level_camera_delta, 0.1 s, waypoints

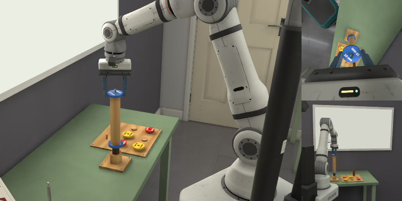R -114 464 1140, -1 100 1, -100 -1 -8, 56. Base. Camera 762, 1 40 92, 100 -3 0

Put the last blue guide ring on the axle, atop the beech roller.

R500501500500501499515 B500500500
